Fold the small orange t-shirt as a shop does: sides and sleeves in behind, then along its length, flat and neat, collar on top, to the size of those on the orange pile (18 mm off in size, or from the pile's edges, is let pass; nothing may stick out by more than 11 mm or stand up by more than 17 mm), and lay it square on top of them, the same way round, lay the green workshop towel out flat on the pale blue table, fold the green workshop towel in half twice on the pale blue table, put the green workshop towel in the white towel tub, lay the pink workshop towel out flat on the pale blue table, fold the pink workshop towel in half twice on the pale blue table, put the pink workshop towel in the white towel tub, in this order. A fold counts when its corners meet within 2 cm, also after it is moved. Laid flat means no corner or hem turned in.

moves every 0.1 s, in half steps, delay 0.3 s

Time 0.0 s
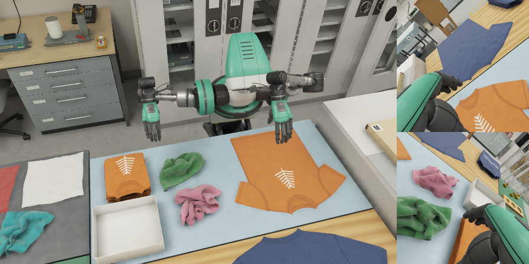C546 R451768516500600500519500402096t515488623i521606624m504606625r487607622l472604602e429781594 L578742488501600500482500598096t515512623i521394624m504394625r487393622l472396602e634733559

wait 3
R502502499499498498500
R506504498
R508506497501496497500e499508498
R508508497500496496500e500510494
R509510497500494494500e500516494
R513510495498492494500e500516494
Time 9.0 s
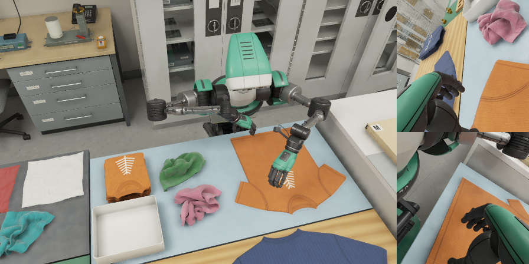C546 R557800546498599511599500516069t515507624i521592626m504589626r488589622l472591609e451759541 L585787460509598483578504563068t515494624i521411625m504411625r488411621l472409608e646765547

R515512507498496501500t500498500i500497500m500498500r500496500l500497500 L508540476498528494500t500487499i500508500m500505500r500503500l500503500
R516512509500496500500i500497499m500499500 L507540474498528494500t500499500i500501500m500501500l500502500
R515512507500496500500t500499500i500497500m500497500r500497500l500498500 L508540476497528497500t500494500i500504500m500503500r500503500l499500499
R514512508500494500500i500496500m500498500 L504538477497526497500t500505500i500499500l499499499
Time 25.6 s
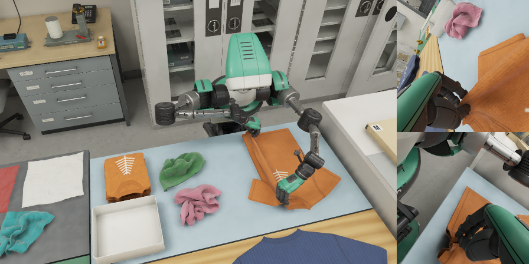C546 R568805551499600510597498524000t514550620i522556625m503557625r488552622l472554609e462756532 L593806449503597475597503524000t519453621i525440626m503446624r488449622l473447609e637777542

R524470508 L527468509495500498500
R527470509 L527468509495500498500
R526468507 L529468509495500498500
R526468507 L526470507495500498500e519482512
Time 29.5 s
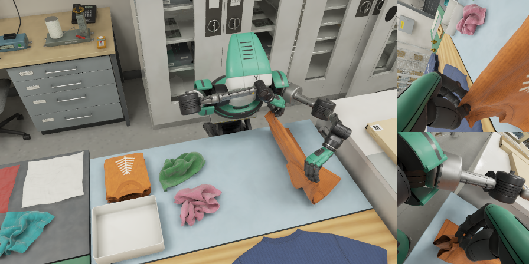C546 R593778557497599510597500524000t514550620i522556625m503557625r488552622l472554609e489740529 L619778455510590458597500524000t519453621i525440626m503446624r488449622l473447609e654769552

R483520495 L483518495
R483520495 L483520494503500501500
R483520494501500502500e484506502 L483520494
R481518494 L481520494
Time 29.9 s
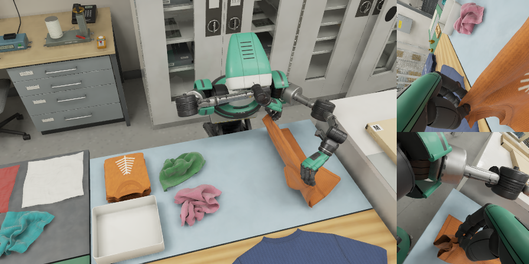C546 R590783556498599510597500524000t514550620i522556625m503557625r488552622l472554609e486742528 L615783454510590459597500524000t519453621i525440626m503446624r488449622l473447609e653770551

R480518497 L479518495
R480518497 L479516495502500499500
R479518495 L479516495
R478518493 L479516495503500501500
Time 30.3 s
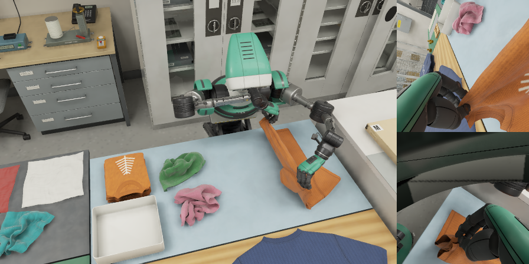C546 R587787555497599511597501524000t514550620i522556625m503557625r488552622l472554609e482744528 L612787453510591460597500524000t519453621i525440626m503446624r488449622l473447609e652772550

R478516493503500501500 L479518495
R479516495 L478516493
R479516495 L478516493502500499500
R477516496 L478516493
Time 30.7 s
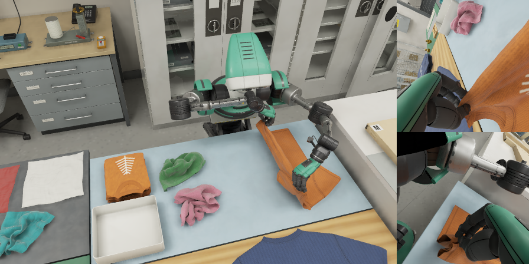C546 R583791554497599511597500524000t514550620i522556625m503557625r488552622l472554609e477747528 L608790452510592461597500524000t519453621i525440626m503446624r488449622l473447609e649773548

R476516494e474512505 L479516495
R478516493e475508507 L479516495501500502500
R479516495 L479516495
R479516495 L478516493503500501500
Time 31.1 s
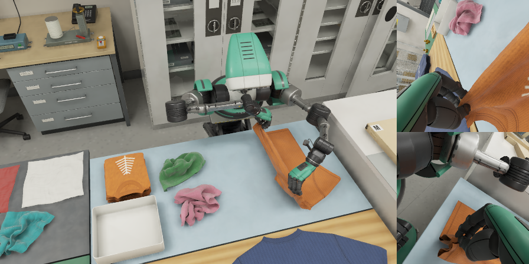C546 R578794553497599512597500524000t514550620i522556625m503557625r488552622l472554609e473750529 L603794450510592462597500524000t519453621i525440626m503446624r488449622l473447609e647774547

R476518494503500501500 L478516493
R476518494 L478516493502500499500
R479516495 L479518495
R481516494 L479516495502500499500
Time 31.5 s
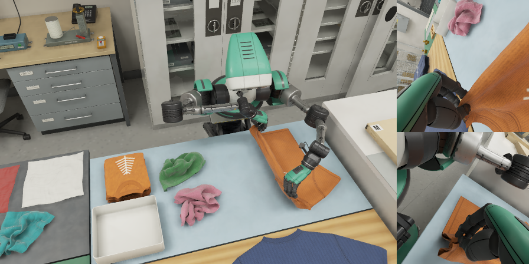C546 R574797551497599512597501524000t514550620i522556625m503557625r488552622l472554609e468752530 L599797449509593463597500524000t519453621i525440626m503446624r488449622l473447609e644775545

R479516495 L479516495503500501500
R478516493502500499500 L478516493e484498491
R478516493 L478516493
R478516493 L478514493502500499500
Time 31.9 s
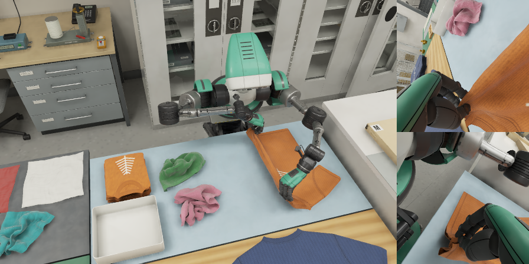C546 R570801550496599513597501524000t514550620i522556625m503557625r488552622l472554609e464756531 L595801448509593465597500524000t519453621i525440626m503446624r488449622l473447609e641776543

R479516495501500502500 L478516493
R478516493e481508511 L478516493503500501500
R478516493e477508513 L478516493
R476516494e481512513 L478514493
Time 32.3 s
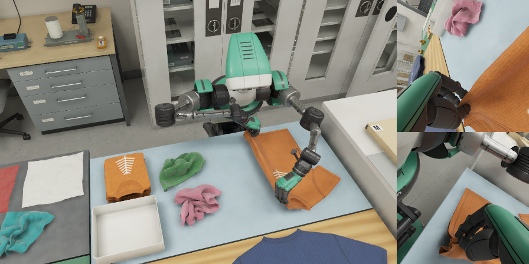C546 R565804549497599514597500524000t514550620i522556625m503557625r488552622l472554609e460759533 L590805447509594466597500524000t519453621i525440626m503446624r488449622l473447609e637776542

R477514496503500501500e479514512 L478512493502500499500
R477516496 L477516496
R478514493 L476512494
R478514493 L478514493501500502500
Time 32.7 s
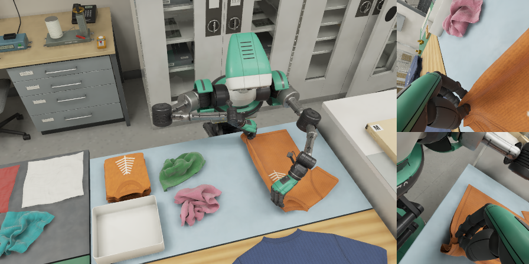C546 R561808547496599514597501524000t514550620i522556625m503557625r488552622l472554609e455762535 L586808445508594467597500524000t519453621i525440626m503446624r488449622l473447609e633777540

R476512494 L478512493
R476512494 L476514494
R476512494 L476512494
R477512496 L479510495
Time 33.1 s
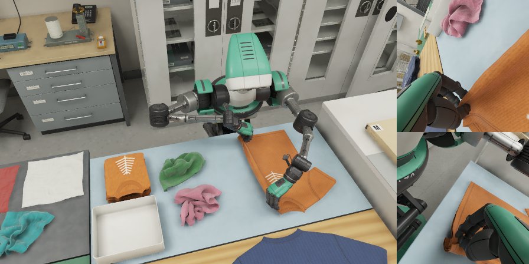C546 R556811546496599516597500524000t514550620i522556625m503557625r488552622l472554609e451765538 L581811444508595468597500524000t519453621i525440626m503446624r488449622l473447609e629778539

R479510495502500499500 L481508494500500500500
R483508495 L483506495
R488504496 L488504496
L493502498
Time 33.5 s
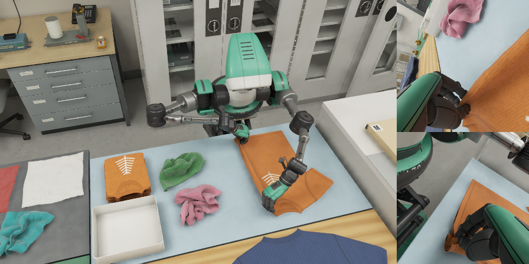C546 R552813545496599516597500524000t514550620i522556625m503557625r488552622l472554609e448768541 L577813443508595469597500524000t519453621i525440626m503446624r488449622l473447609e625779538

hold
R501500502
hold
hold
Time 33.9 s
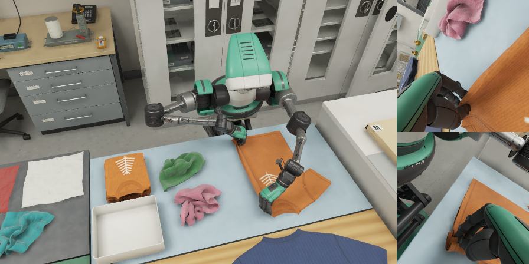C546 R550814544496599516597500524000t514550620i522556625m503557625r488552622l472554609e446769543 L575814442507595469597500524000t519453621i525440626m503446624r488449622l473447609e623779538

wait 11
R498500501
Rt504518490i498484493m501492497r500501500l500501500 L498498501t500479489i495519492m501506497r500498500l500499500
R496500500t502501499i499494497m501498499r500505500l500505500 L496498500t498497498i496509496m501500499r500494500l500494500
R496498500t501488504i500501500m501501501r500507500l500506500 Lt497510503i496503499m501496501r500493500
R496498500t501481504i500506500m501506500r500508500l500507500 L496500500t497517503i497498499m500491501r500492500l500494500
Rt502484504i500503500m500503500r500504500l500504500 L496500500t497514503i498500500m500495501r500496500l500496500
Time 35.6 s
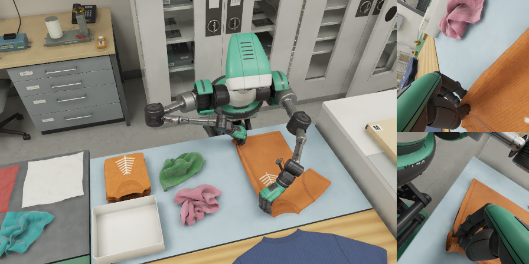C546 R549814544496599516597500524000t514550620i521556625m503557625r488552622l472554609e446769543 L575814442507595469597500524000t518453621i524440626m504446624r488448622l473446609e622779538

R496500500t501488501i500507500m500506500r500507500l500507500 L496498500t499512501i500494500m500493500r500493500l500492500
Rt500497500i500502500m500502500r500503500l500504500 L496498500t500503500i500498500m500498500r500497500l500495500
R496498500t500496500i500506500m500506500r500507500l500507500 L496496500t500504500i500494500m500495500r500493500l500493500
R496496500t500499500i500502500m500503500r500503500l500503500 L496498500t500501500i500498500m500498500r500497500l500497500
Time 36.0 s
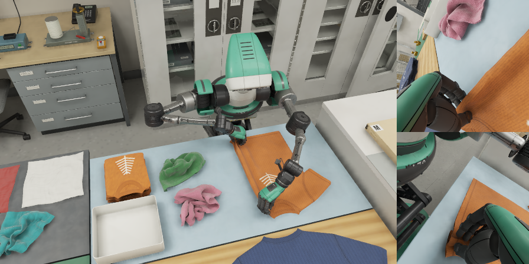C546 R549814544496599516597500524014t515532625i521561625m504561625r488560622l472562609e445769544 L574814442507595469597500524014t515468625i520439626m504439625r488440622l473439609e621779538

R496496500t500495500i500506500m500506500r500506500l500506500 L497496499t500505500i500494500m500494500r500494500l500494500
R496496500t500498500i500502500m500502500r500502500l500502500 L496496500t500502500i500498500m500498500r500499500l500498500
R496496500t500494500i500506500m500505500r500506500l500506500 L494494500t500506500i500494500m500494500r500494500l500494500
R496496500m500504500r500504500 L494496500m500496500
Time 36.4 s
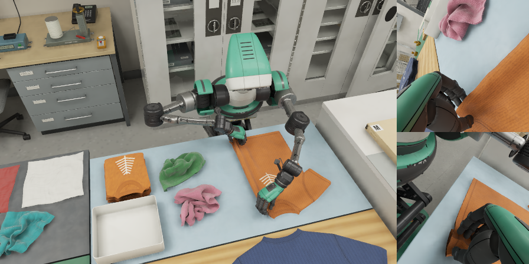C546 R548814544496599516597500524023t515528624i521566625m504566625r488567622l472569609e445769544 L573814442507595469597500524023t515472625i521434625m504434625r488433622l473431609e620778537

hold
R498498501
hold
hold
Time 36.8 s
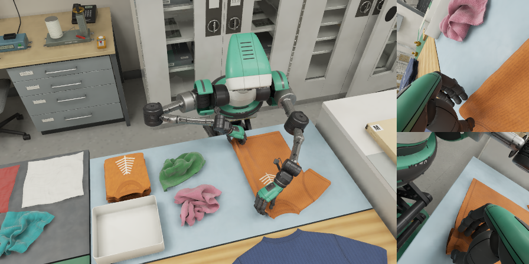C546 R547813543496599516597500524035t515522624i521572625m504572625r487573622l472575609e444770545 L572813441507595469597500524035t515478625i521428625m504428625r488427622l472425609e619778537

hold
R500488500 L500488500
R500474500t500499500i500501500m500501500r500501500 L500474500i500499500m500499500
R500458500e504482499 L500458500
R501452502t500499500l500501500e507476502 L501450502t500501500r500499500l500499500
R503452501t500499500 L501450502
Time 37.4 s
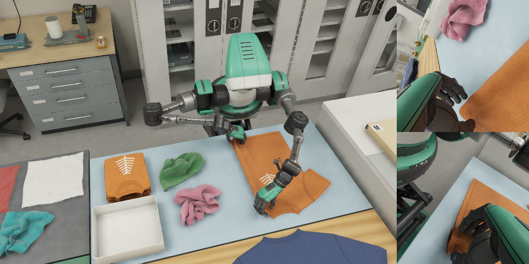C546 R547812543496599516597500524036t515521624i521573625m504573625r487573622l472575609e444769545 L572812441507595469597500524036t515479625i521427625m504427625r488427622l472425609e618777537

R503460501 L501458502
R507470502 L507468502
R517476505 L517476505
R528482507 L529480509e530488502
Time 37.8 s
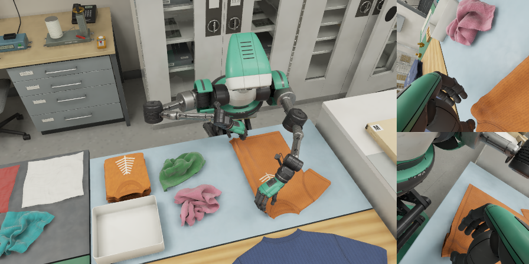C546 R547803543496599516597500524038t515520624i521573625m504574625r487574622l472576609e445765545 L572803441507595469597500524038t515480625i521427625m504426625r488426622l472424609e615772537

R540484509 L538482511e542490504
R549486512 L548484514e554494508
R557486515 L557488517
R566490518 L567490520
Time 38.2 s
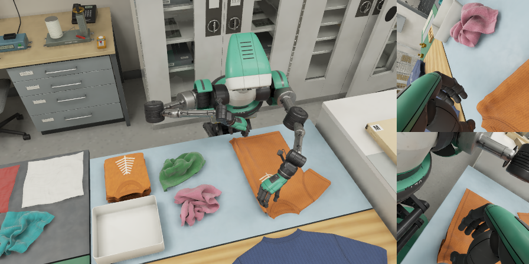C546 R551798544496599516597500524039t515520624i521573625m504574625r487574622l472576609e449762541 L576798442508595469597500524038t514480625i521427625m504426625r488426622l472424609e620769538

R573492520500500500500e566466461 L574490522
R575494519e570466464 L574492522
R571494519e568468471 L570496521
R559496515e556474479 L557498517
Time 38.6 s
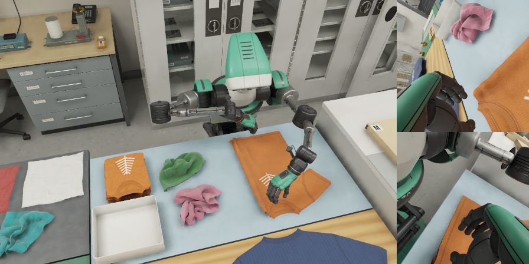C546 R563796547496599516597500524039t515520624i521573625m504574625r487574622l472576609e460756534 L588796446508595468597500524038t514480625i521427625m504426625r488426622l472424609e633770541

R543498512 L543498514
R524500506 L524498508502500499500
hold
hold
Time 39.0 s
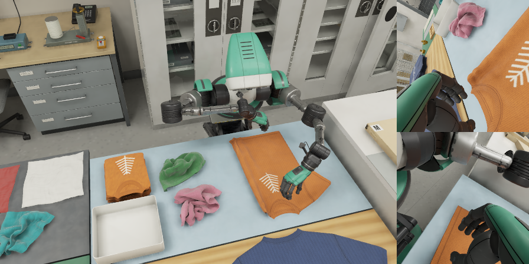C546 R576795550495599516597501524039t515520624i521573625m504574625r487574622l472576609e472750529 L601795449507595468597500524038t514480625i521427625m504426625r488426622l472424609e643772545

L498498501
hold
R503502501 L503500503
R507504502 L510504503501500502500
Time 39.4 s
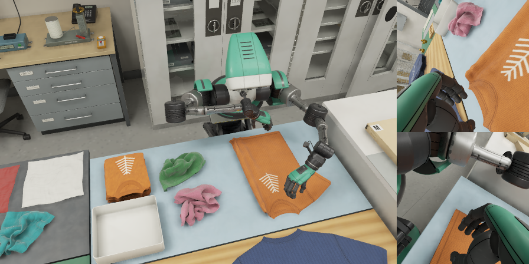C546 R578795551496599516597500524039t515520624i521573625m504574625r487574622l472576609e473750528 L603795450508595469597500524038t514480625i521427625m504426625r488426622l472424609e643771545

R514510503497500499500 L515510505503500503500
R519514506495500498500 L522516509505500502500
R524520506494500496500 L525520510505500502500
R524524508494500496500 L528524511506502504500
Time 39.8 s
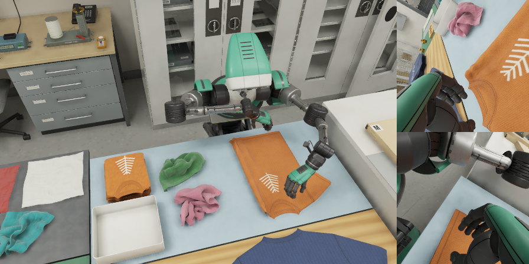C546 R579796551496599516597500524039t515520624i521573625m504574625r487574622l472576609e475750528 L604796450507595469597500524038t514480625i521427625m504426625r488426622l472424609e644772545

R524528508494500496500 L528528511507502506500
R522528507492500496500 L527528509506500504500
R519528506492500496500e519488499 L524530506506500504500
R517530505492500496500 L519530506506500504500
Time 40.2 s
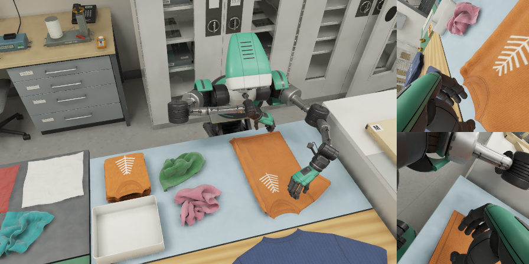C546 R583800552498599512597499524039t515520624i521573625m504574625r487574622l472576609e479749526 L609800452505596473597502523038t514480625i521427625m504426625r488426622l472424609e647775547

R514532503 L515532505506500504500
R511534502497502497500 L512532504
R508534504 L508532504
R506532504 L505532502
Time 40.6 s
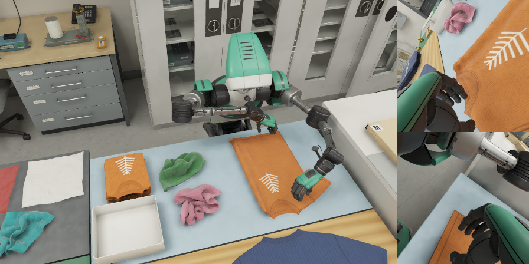C546 R587807553500600508597498524039t515520624i521573625m504574625r487574622l472576609e483748526 L613806454502597477597504523038t514480625i521427625m504426625r488426622l472424609e648779547

R504528500 L505528502e508504504
R503522501 L503522501e505502502
R501514502 L503512501
L498506501
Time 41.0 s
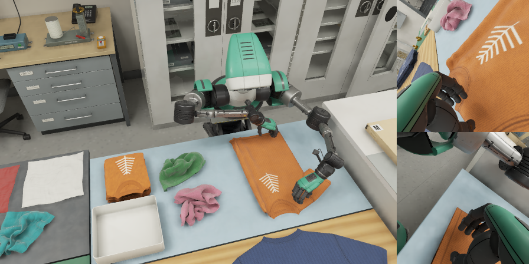C546 R589813553501600507597497524039t515520624i521573625m504574625r487574622l472576609e485749525 L615813454501598478597504524038t514480625i521427625m504426625r488426622l472424609e650781548

R500502500
hold
hold
hold
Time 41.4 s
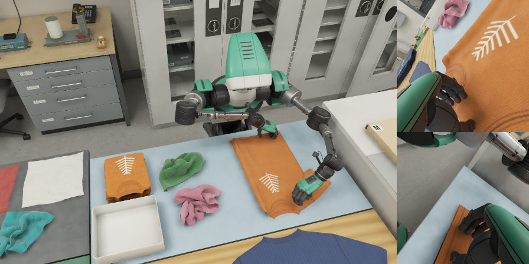C546 R589816553501600507597497524039t515520624i521573625m504574625r487574622l472576609e486749525 L615816454501598478597504524038t514480625i521427625m504426625r488426622l472424609e650782549

hold
hold
L500498500
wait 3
R500502500 L500500500
R500504500 L500504500
R501506502 L500508500
R501506502 L500508500
R499508503 L499506498
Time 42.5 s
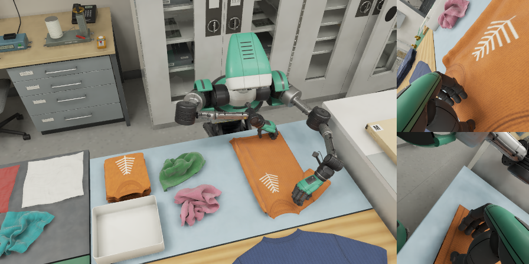C546 R589816553501600507597497524039t515520624i521573625m504574625r487574622l472576609e486749524 L615816454501598478597504524038t514480625i521427625m504426625r488426622l472424609e650782548

R498508501 L499506498
R498508501 L499508498
R500510500 L502508499t501500500
R500508500
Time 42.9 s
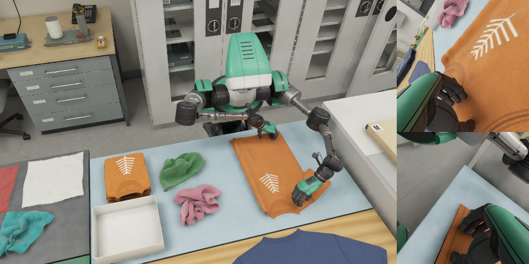C546 R589817553501600507597497524039t514520624i521573625m504574625r487574622l472576609e486749524 L615817454501597478597504524038t514480625i521427625m504426625r488426622l472424609e650782548

hold
Rt502500500 Li501499500
R500506500 Lt502500500
hold
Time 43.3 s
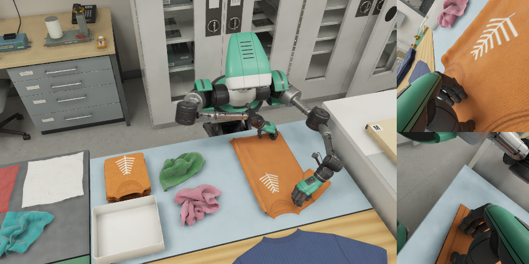C546 R589818554501600506597498524039t514520624i521573625m504573625r487574622l472576609e486749524 L615817454501597478597504524038t514480624i521426625m504426625r488426622l472424609e650782548

Rt502500501
Rm500501501 L502508499
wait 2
Li500499500
hold
Rt503500500
Lt502501500
Li499500501
Rm500501500
R498506501501500502500 L502508499502500499500
R500506500500500504500t502500500 L501510497501500497500t502500501i500499500
hold
Rt501501500i500499500m500499500r500498500l500499500 L502508499501500497500t502499501i501501500m500502500r500502500l500501500
Rt500508499i500497500m500499500r500495500l500494500 Lt500496500i500503500m500501500r500506500l500505500
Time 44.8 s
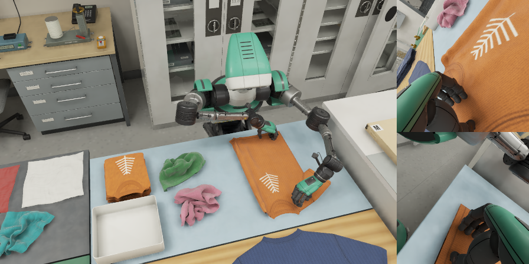C546 R589817554500600506597498524039t515520624i521573625m504574625r487574622l472576609e487749524 L615817454501598478597504523039t515480624i520427626m504426625r488426622l472424609e649782548

R497506499t501519496i500491498m500496499 L502510499t501487497i500509498m500504499r500507500l500507500
Rt502529491i499486496m500492498r500496500 Lt501479495i500513498m500506499r500506500l500507500
R500506500t501520494i499489498m500493499r500497500l501497500 Lt501487497i500508498m500504499r500504500
Rt500504499i500496500r500496500l501496500 Lt500498500i500503500m500502500r500504500l500503500
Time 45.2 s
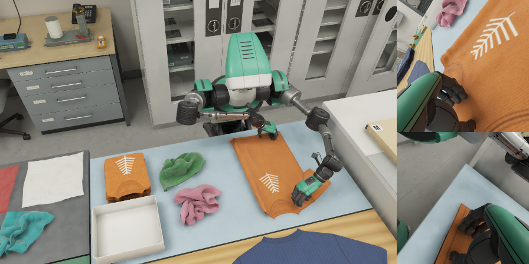C546 R589818554499600506597499524033t516524624i521571625m504573625r487571622l472572609e487749524 L615817454502598478597503523036t515479625i521428626m504428625r488430622l472427609e649782548

R500504500t499493504i500501502m500498501r500495500l500495500 Lt499505502m500501501r500504500l500504500
R499506498t499490504i500502501r500496500l500495500 Lt499506502i500499501
Rt499492503i500502501r500496500l500496500 L504510499m500501500r500502500l500503500
R499508498t499494502m500500501 Lt500503501m500501500r500502500l500502500
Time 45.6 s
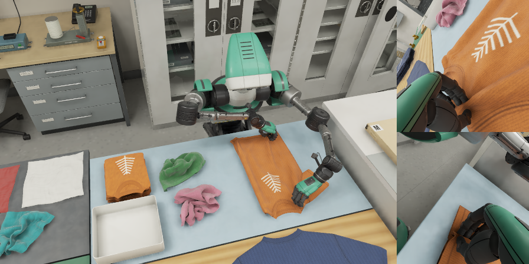C546 R589818554500600506597499524004t517544619i520560623m504565623r488566622l473568609e487749524 L615817454502598478597503523014t516464622i520437624m504433624r488436622l472433609e649782548

Rt499495502i501503501m500501502
Rt499494502i501504501r500501500l500501500 Lt500503501i501498501r500499500l500499500
R497508499t499491502i500506501m500504501r500505500l500505500 Lt500504501i501496501m500498500r500495500l500495500
R497508499t499489502i500507501m500505501r500508500l500508500 Lt500506501i501494501m500497500r500492500l500492500
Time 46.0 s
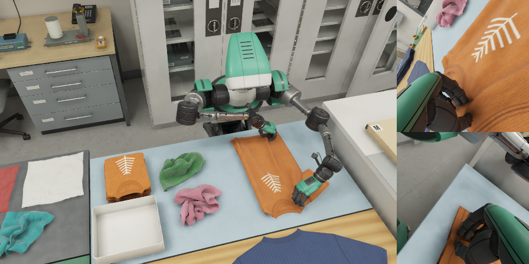C546 R590818554500600506597499524010t516537622i521561624m504564624r488561622l472563609e487749524 L615817454502598478597503523018t515469623i520437624m504434625r488439622l472437609e649782548

Rt499489502m500506502r500507500l500507500 Lt500506501i500494501r500493500l500493500
R499506498t499489502i500506501m500505502 Lt500507500i500493501
Rt500489502i500505501m500505502 Lt500506501i500493502
Rt500489502i500504501 Lt501506501
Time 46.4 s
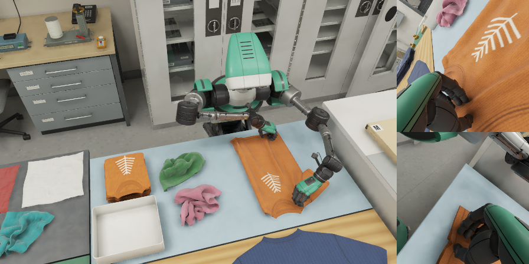C546 R589818554500600506597499524020t515532623i521566625m504566624r487568622l472570609e487749524 L615817454502598478597503523023t515472624i521435624m504431625r488432622l472430609e649782548

Rt500495501i500501500m500501501r500498500l500498500 L502510499t501501501i501496501m500502500r500502500l500502500
Rt500503500i500498500r500494500l500495500 Lt501492499i500501500r500506500l500506500
Rt501511498i500494499m500498500l500495500 Lt502482496i500507499m500504499
R499506498t501519495i500491498m500496499 L502510499t503475492i500512497m500506498r500504500
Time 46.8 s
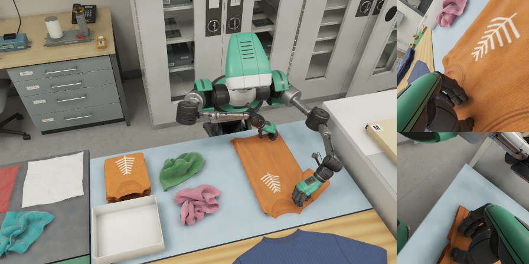C546 R590818554499600506597499524028t515526624i521570625m504568625r487569622l472571609e487749524 L615817454502598478597503523029t514476625i521432625m504431625r488431622l472429609e649782548

Rt501520493i500490497m500494498r500498500l500498500 Li500511497m500506498r500503500l501503500
R500506500t502518493i500489497m500494499r500498500l500498500 Lt501489496i500507498m500505499r500503500l501503500
Rt501508497i500494499r500498500l500497500 L504508499t500496499i500504499m500502500r500503500l500503500
Rt500503499i500496499r500498500 Lt500500501i500503500r500503500l500502500
